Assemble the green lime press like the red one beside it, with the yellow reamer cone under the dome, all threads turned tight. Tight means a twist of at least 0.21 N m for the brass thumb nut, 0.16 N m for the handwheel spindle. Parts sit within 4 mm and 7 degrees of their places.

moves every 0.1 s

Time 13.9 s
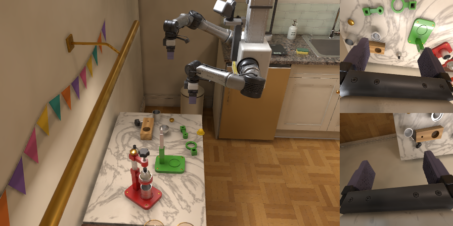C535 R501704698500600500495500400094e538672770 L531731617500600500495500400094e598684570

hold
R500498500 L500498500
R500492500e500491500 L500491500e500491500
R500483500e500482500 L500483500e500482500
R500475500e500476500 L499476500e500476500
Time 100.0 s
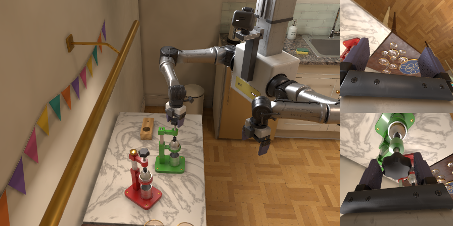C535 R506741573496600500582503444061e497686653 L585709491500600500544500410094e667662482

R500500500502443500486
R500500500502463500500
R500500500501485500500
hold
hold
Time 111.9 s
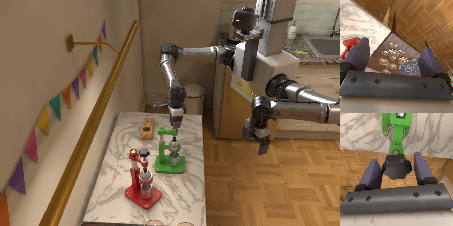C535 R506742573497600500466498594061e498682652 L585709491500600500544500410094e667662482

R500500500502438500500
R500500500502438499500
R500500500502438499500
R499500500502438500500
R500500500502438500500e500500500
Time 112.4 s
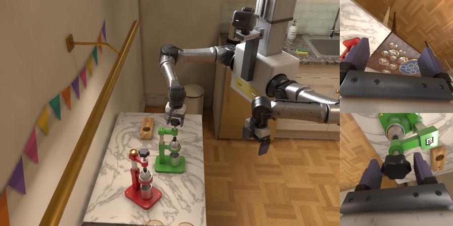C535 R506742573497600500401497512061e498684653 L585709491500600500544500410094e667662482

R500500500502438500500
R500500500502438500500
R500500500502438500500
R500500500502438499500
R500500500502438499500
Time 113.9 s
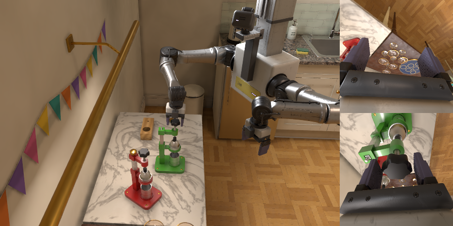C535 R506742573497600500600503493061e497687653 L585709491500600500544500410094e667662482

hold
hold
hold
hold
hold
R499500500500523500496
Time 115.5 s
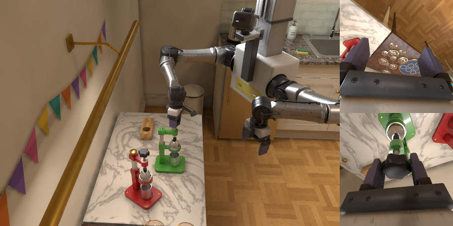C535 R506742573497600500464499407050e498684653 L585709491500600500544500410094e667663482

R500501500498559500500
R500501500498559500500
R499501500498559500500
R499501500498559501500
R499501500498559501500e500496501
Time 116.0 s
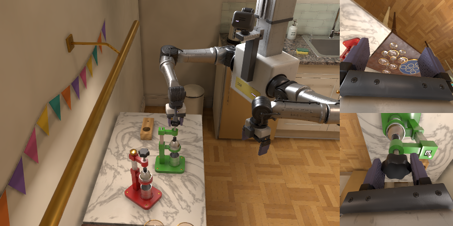C535 R506743573497600501400497495050e498684653 L585709491500600500544500410094e667663482

R499501500498559501500
R499501500498559501500
R499501500498559501500
R499501500498559501500e501494498
R499501500498559501500
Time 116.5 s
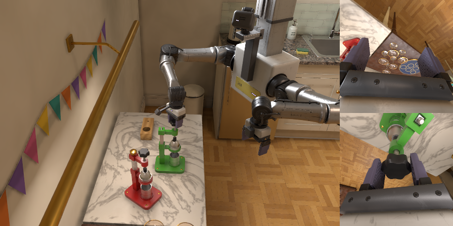C535 R506743573497600500446499584050e498682653 L585709491500600500544500410094e667662482

R499501500499555501511
R499501500499536500500
hold
R500501501
hold
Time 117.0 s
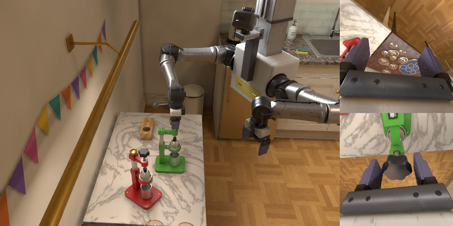C535 R506743573497600500496500600061e498682652 L585709491500600500544500410094e667662482

hold
R500499500500497500500
R500499500501480500500
R500500500502461500500
R500501500502450500500
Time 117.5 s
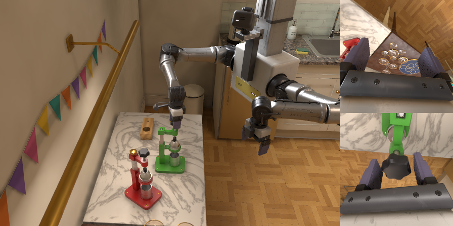C535 R506743573497600501469499595061e498682652 L585709491500600500544500410094e667662482

R500500500501448500500
R500500500501448500500
R500500500501448500500
R500500500502448500500e500500500
R500500500502452500486
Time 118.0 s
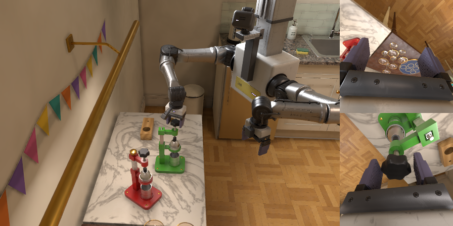C535 R506743573497600500405497532061e498684653 L585709491500600500544500410094e667662482

R500500500501469500500
hold
R500500500500498500500
hold
hold
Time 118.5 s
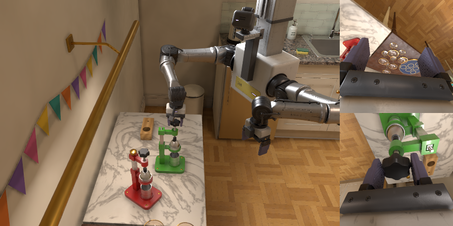C535 R506743573497600500400497505051e498684653 L585709491500600500544500410094e667662482

hold
R499500500500500500494
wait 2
R499500500499520500500
R499500500499539500500
R499500501499549500500
R500501501499546501500e501494499
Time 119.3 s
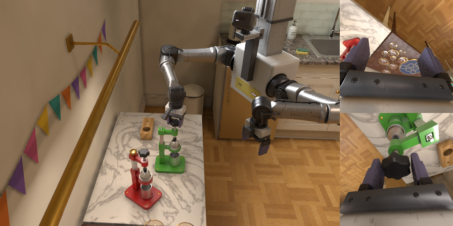C535 R506743572498600500411498545052e498684653 L585709491500600500544500410094e667662482

R500501501499531501504
R499501501500513502504
hold
hold
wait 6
R498501501501501500516
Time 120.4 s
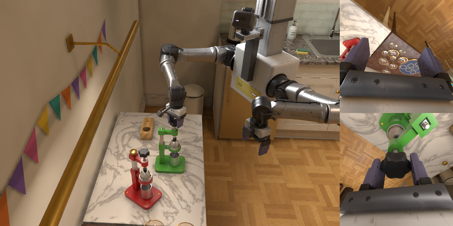C535 R507743573497600500426498567050e498682653 L585709491500600500544500410094e667662482

hold
hold
R498501501500501501500
hold
hold
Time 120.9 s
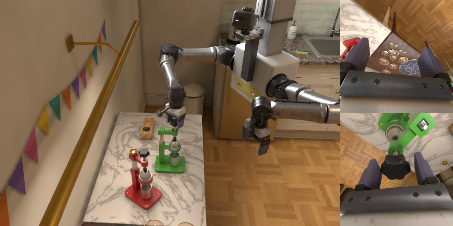C535 R506743573497600500427498568066e498682653 L585709491500600500544500410094e667662482

hold
hold
R500494500
R500485500
R500478509500499500486
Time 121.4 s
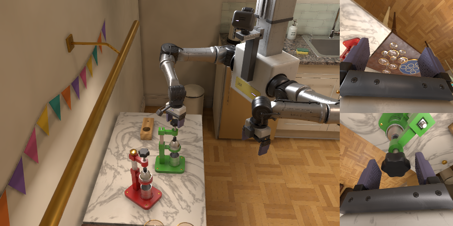C535 R506742573497600500427498568066e498681653 L585709491500600500544500410094e667662482

R500478524500498500500
R499484542500495500500
R498491555500491500500
R498503560500488499500
R499517559501487499500
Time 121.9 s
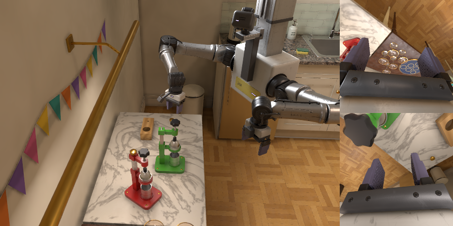C535 R505734594497600499419498559052e497678675 L585709491500600500544500410094e667662482

R499529557501485499500
R499536554501483499500e507517551
R499539551500483499500
R499542549500482499500
R499543548500482500500
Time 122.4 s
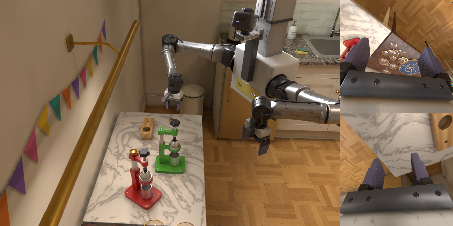C535 R505752622498600499406499533052e500688702 L585709491500600500544500410094e667663482

R499544547501481500500
R499544546501481499500
R499544546501482499500e518513535
R499544547500483500500
R499544547500483500500
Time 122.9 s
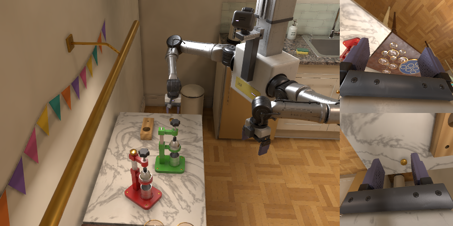C535 R504775646499600499400499501052e509697722 L585708491500600500544500410094e667662482

R499544547501484500500
R499543546501485500500
R498542545500487500500
R499539542500489500500
R499531534500492500500
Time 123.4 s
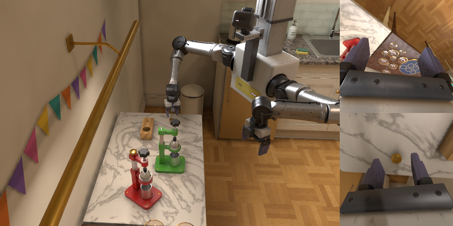C535 R503797670500600500403500475052e519703734 L585709491500600500544500410094e667662482

R499522523500495500500
R499513513500497500500
R500505506
hold
hold
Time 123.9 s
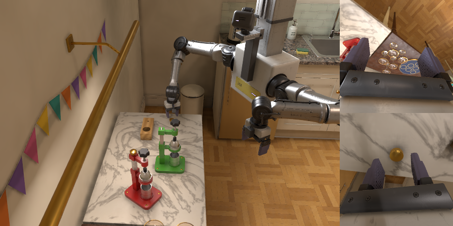C535 R503803677500600500405500470052e521704736 L585709491500600500544500410094e667662482

hold
R499508502500500500494e497499496
R499516505e495502493
R499522506
R500524505
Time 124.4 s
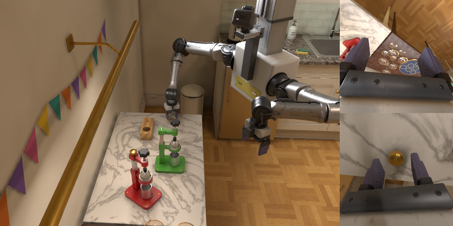C535 R502810678500600500405500470048e520705734 L585709491500600500544500410094e667661482

R500521504
R500517501e500514496
R499510500
hold
hold
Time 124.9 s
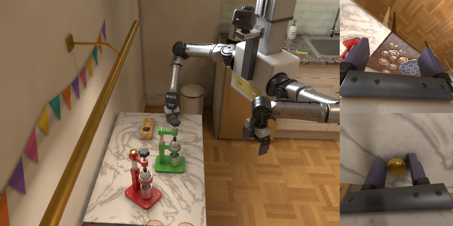C535 R502816679500600500405500470046e519710732 L585709491500600500544500410094e667661482

R500499500500500500460
R501499500500500500460
R501500500500500500460
hold
R499500500500500500460
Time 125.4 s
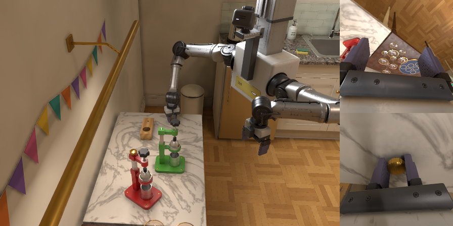C535 R503816679500600500405500470031e519710732 L585709491500600500544500410094e667661482

hold
hold
hold
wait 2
R500490499
R499478496
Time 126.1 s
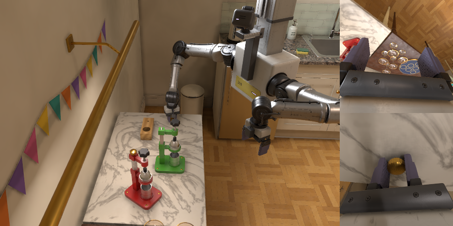C535 R502813679500600500405500470031e520710733 L585709491500600500544500410094e667661482

R496469487500497500500
R493465474500493500500
R489462461500487500500
R487460453500482500500
R486459449500477500500e476487472
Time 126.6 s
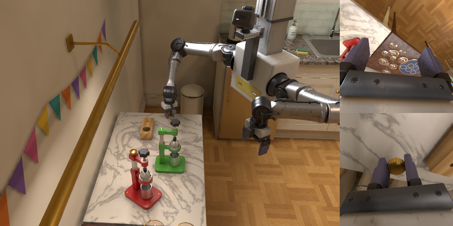C535 R498794662500600500413500451031e516704730 L585709491500600500544500410094e667661482

R486459449500474500500
R485459449500471500500
R486460449500469500500
R486460449500468500500
R486459449500467500500
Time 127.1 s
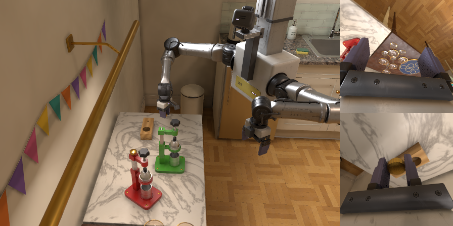C535 R491773635500600500451500413031e504697712 L585709491500600500544500410094e667661482

R486459449500466500500e482480457
R487460448500466500500e484480454
R488461447500468500500e487482454
R490464446500469500500e490482453
R492466444500470500500
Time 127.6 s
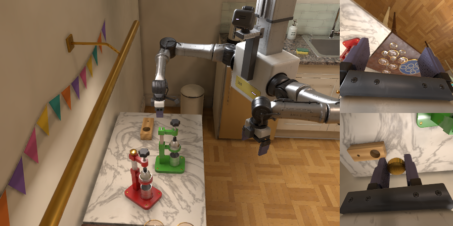C535 R485753608500600500507500400031e497687688 L585709491500600500544500410094e667661482

R495468442500472500500
R501475441500476500500
R506483442500479501500
R509491451499485501500
R508496462499491500500
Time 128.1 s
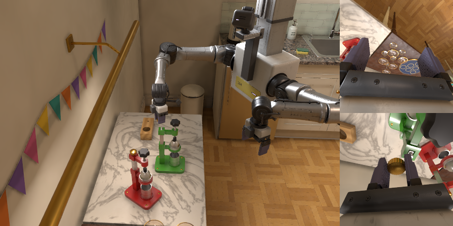C535 R487743579500600500543500410031e496684661 L585709491500600500544500410094e667662482

R505503475500496500500
R503507485500498500500
R502506493
hold
hold
hold
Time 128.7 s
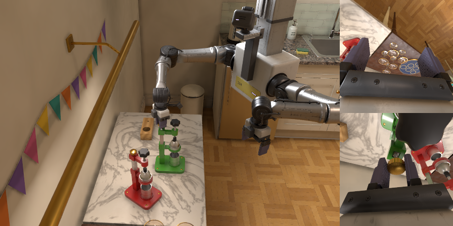C535 R488745574500600500545500411031e497685654 L585709491500600500544500410094e667662482

hold
R500503500
R500506500
R500508500
R500507500
R500508500
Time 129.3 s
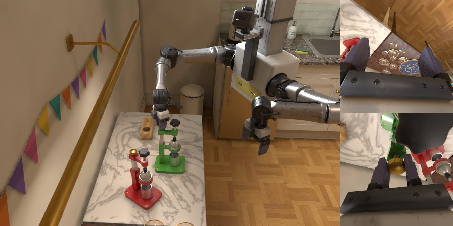C535 R488747574500600500545500411031e497686653 L585709491500600500544500410094e667662482

R501510500
R501510501
hold
hold
R502505501
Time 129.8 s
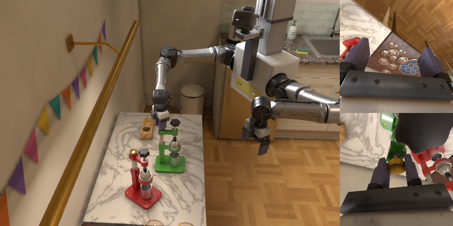C535 R488747573500600500545500411031e497687653 L585709491500600500544500410094e667662482

R502501501
R502497501
R502495501
R500494500
hold
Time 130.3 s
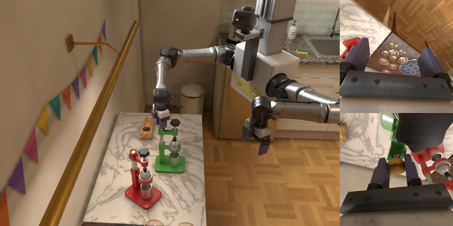C535 R488746574500600500545500411031e497686654 L585709491500600500544500410094e667662482

hold
hold
R500500500498500503500
R500500500497500506500e499494504
R501500501496500507500
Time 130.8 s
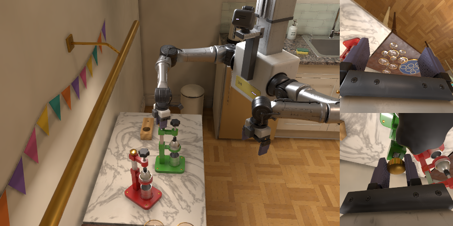C535 R489746574495600497545500411031e497685655 L585708491500600500544500410094e667661482

R501500500496500507500
hold
hold
hold
hold
hold
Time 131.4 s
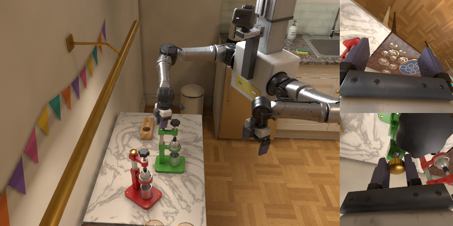C535 R489746574490599494545499411031e497684656 L585709491500600500544500410094e667661482

R500501501
hold
hold
hold
R500502500
R500504500
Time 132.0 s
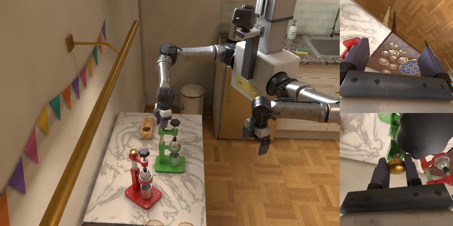C535 R489746574490599494545499411031e497684657 L585709491500600500544500410094e667661482

R500506500
R500506500
R500506500
R500505500
R500503500
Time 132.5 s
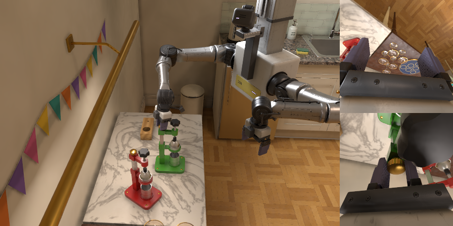C535 R489749574490599494545500411031e497686656 L585709491500600500544500410094e667661482

hold
hold
R500501500500500500515
hold
hold
hold
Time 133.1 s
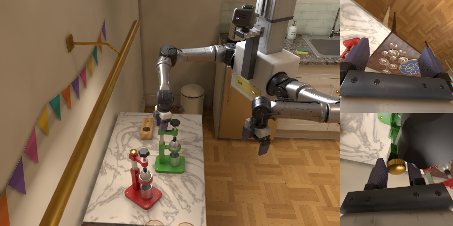C535 R488750574490599494545500411043e497686656 L585709491500600500544500410094e667661482

hold
hold
R500500500501500499500
R500499500503500496500
R500499500504500493500
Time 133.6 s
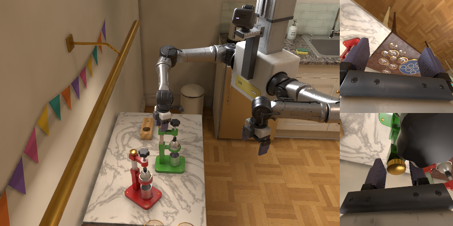C535 R489750574492600496545500411046e497686655 L585709491500600500544500410094e667661482

R500499500503500492500
R500499500502500494500
hold
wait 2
R500500500500500500460
R500500500500500500460
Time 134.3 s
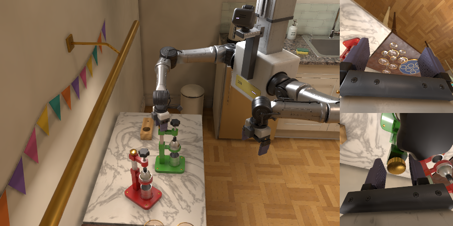C535 R488749574500600500545499411046e497687654 L585709491500600500544500410094e667661482

R500500500501500500460
R500500500501500500460
R500500500500500500467
hold
hold
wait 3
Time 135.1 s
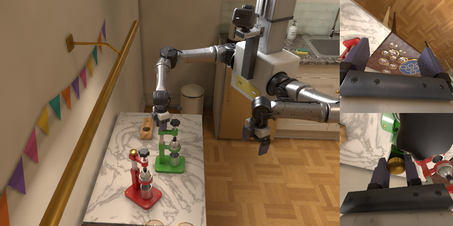C535 R489749574500600500545500411031e497687653 L585709491500600500544500410094e667661482

R500500500500523501500
R500500500500546501500
R500500500500557500500
R500500500500558500500e500496498
R500500500500558500500 Le500500500
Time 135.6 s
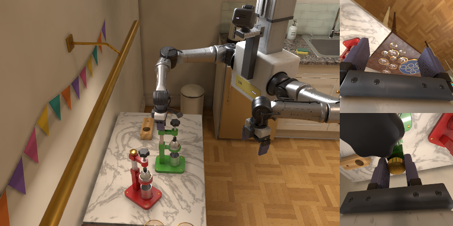C535 R489749574500600500474500403031e497686653 L585709491500600500544500410094e667660482

R500500500500558500500e501494500
R500500500500558500500
R500500500500558500500
R499500500500558500500
R499500500500558500500
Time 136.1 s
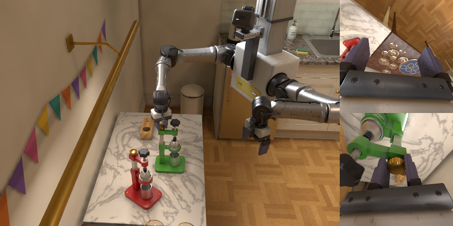C535 R489749574500600500404500472031e498684653 L585709491500600500544500410094e667661482

R499500500500558500500
R499500500500558500500
R499500500500558500500
R499500500500558500500e501492498
R499500500500558500500
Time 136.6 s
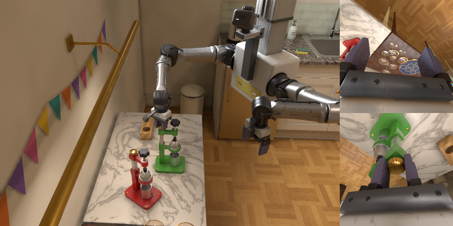C535 R489750574500600500427500568031e498682653 L585709491500600500544500410094e667661482

R499500500500558500500
R499500500500558500500
R499500500500558500500
R499500500500558500500
R499500500500558500500
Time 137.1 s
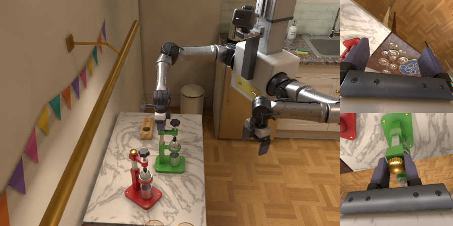C535 R489750574500600500522500598031e498680652 L585709491500600500544500410094e667661482

R499500500500558500500
R499500500500559500500
R499500500500558500500e502491497
R499500500500554500510
R499500500500535500500
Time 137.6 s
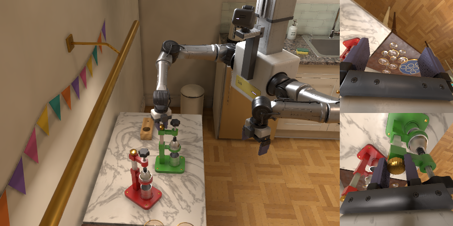C535 R489750574500600500594500533031e499676650 L585709491500600500544500410094e667661482

R499500500500515500500
hold
R500500500
hold
R501500500500495500500
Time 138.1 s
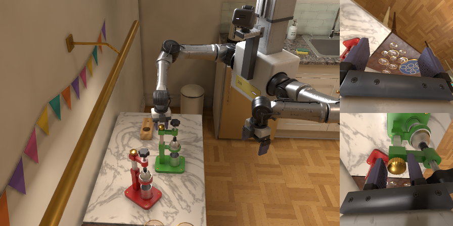C535 R488750574500600500598500520041e499676650 L585709491500600500544500410094e667661482

R500500500500474500500
R500500500500452500500
R500501500500440500500
R500500500500438500500
R500500500500437500500
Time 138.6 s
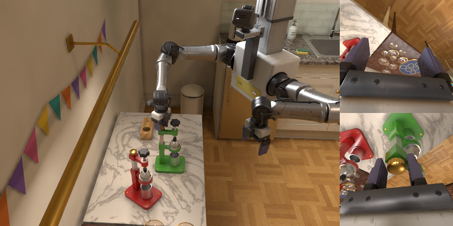C535 R489750574500600500564500577041e498679651 L585709491500600500544500410094e667661482

R500500500500437500500
R500500500500437500500e499504500
R500500500500437500500
R500500500500437500500
R500501501500437500500
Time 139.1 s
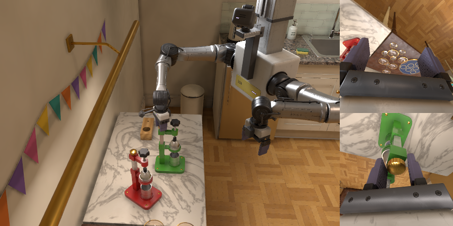C535 R488750574500600500458500591041e498682652 L585709491500600500544500410094e667661482

R500500500500437500500
R500500500500437500500
R500500500500437500500e500501501
R500500500500437500500
R500500500500437500500
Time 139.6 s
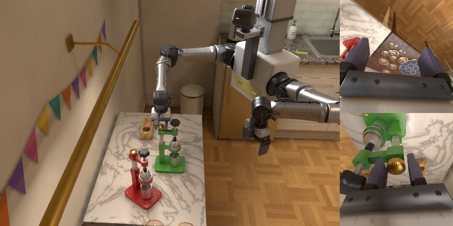C535 R488750574500600500401500490041e498684653 L585709491500600500544500410094e667661482

R500500500500437500500
R500500500500437500500
R500500500500437500500
R500500500500437500500
R500500500500437500500e500499501
